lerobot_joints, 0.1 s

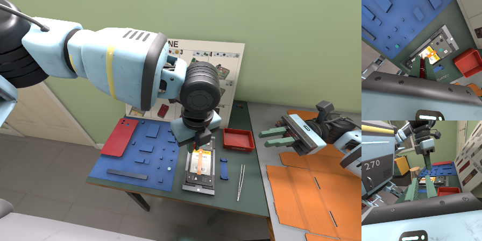R joints 87 54 -65 86 -19 81 -97, 477 -192 112, -32 95 0, 95 32 0, 20. L joints 139 15 -105 106 102 -75 -57, 440 9 79, 0 0 -100, 57 -82 0, 10. Torso joints 305. Base. Head 9 49. Camera 223 12 439, 65 10 -75, 15 -99 0
{"right_j1.pos": 87.4, "right_j2.pos": 54.4, "right_j3.pos": -64.8, "right_j4.pos": 85.9, "right_j5.pos": -18.8, "right_j6.pos": 80.8, "right_j7.pos": -96.7, "right_grip.pos": 18, "left_j1.pos": 139.3, "left_j2.pos": 14.5, "left_j3.pos": -104.9, "left_j4.pos": 106.2, "left_j5.pos": 101.8, "left_j6.pos": -75.5, "left_j7.pos": -57.4, "left_grip.pos": 9, "t1.pos": 304.6, "forward.pos": 0.0, "left.pos": 0.0, "turn_left.pos": 0.0, "pan.pos": 8.7, "tilt.pos": 48.6}

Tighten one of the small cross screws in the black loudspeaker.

{"right_j1.pos": 87.4, "right_j2.pos": 54.4, "right_j3.pos": -64.8, "right_j4.pos": 85.9, "right_j5.pos": -18.8, "right_j6.pos": 80.8, "right_j7.pos": -96.7, "right_grip.pos": 18, "left_j1.pos": 141.7, "left_j2.pos": 14.1, "left_j3.pos": -106.9, "left_j4.pos": 108.2, "left_j5.pos": 103.2, "left_j6.pos": -73.2, "left_j7.pos": -29.5, "left_grip.pos": 0, "t1.pos": 303.7, "forward.pos": -0.1, "left.pos": 0.0, "turn_left.pos": 0.0, "pan.pos": 8.8, "tilt.pos": 48.6}
